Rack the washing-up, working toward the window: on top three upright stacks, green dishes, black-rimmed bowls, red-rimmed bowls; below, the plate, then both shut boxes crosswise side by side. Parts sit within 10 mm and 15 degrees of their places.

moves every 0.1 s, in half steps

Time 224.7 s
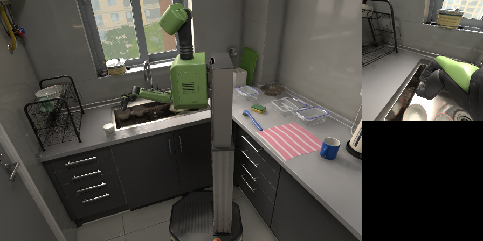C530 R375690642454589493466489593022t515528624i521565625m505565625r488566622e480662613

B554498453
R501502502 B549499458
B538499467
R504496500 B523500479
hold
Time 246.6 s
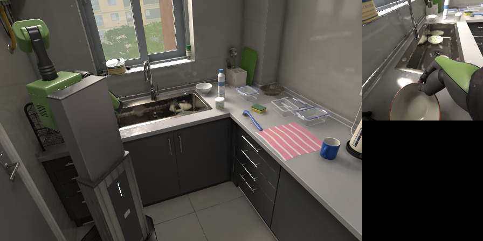C530 R322680644465579550593524527000t514539624i521550625m503551625r487546621e380657587

R469446587498520506500
R476436585497514503500
R483428581496508502500
R488422575494504500500
R492416570494500500500
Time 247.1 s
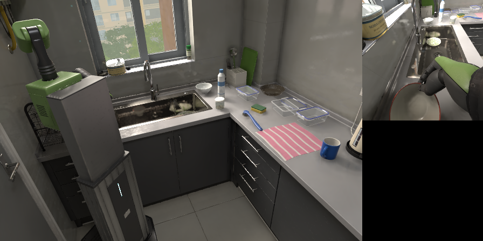C530 R316664667469581550595527515000t514539624i521550625m503551625r487546621e361645598

R496410563494494500500
R497406556496488502500
R496400547496482502500
R491398537496478502500
R480396523496472502500
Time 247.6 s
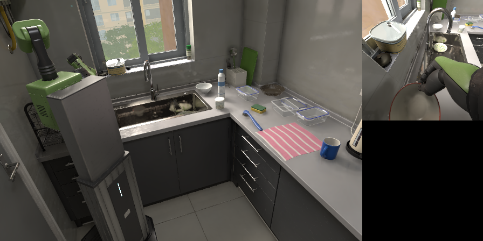C530 R315638681463583542593528525000t514539624i521550625m503551625r487546621e352628607

R467400511496468505500
R449412498498464506500
R434428488498464506500
R422446477496464505500
R411460468496464505500
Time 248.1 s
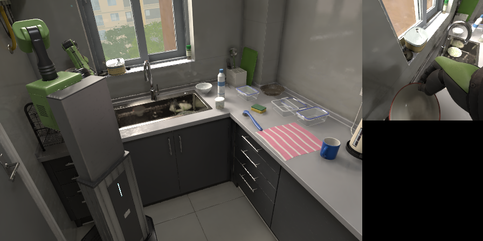C530 R300618679449583524579533552000t514539624i521550625m503551625r487546621e341616609

R404478464496464505500
R400492463499466504500
R398508462499468504500
R402520463500470503500
R411532465499476502500
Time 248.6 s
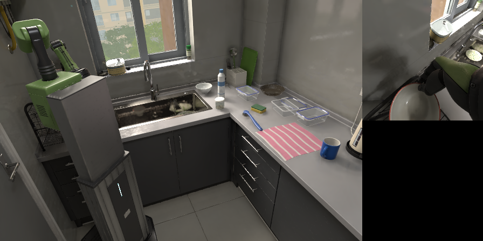C530 R274617669443582506559536573000t514539624i521550625m503551625r487546621e327614603

R424540468499480502500
R446538477500488503500
R468530485500494503500
R485514493
hold
